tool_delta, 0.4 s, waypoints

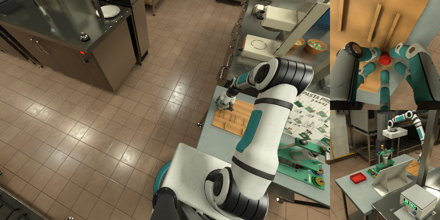R 428 853 495, 0 100 -1, -55 1 84, 37, tips 0 -26 146, 25 -8 146, 16 21 146, -16 22 146, -25 -8 146. Base. Camera 890, 0 88 47, 100 0 0

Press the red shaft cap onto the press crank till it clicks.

R499500513500500500493t500500500i500500500m499500500r500500500l500500500 B500500500
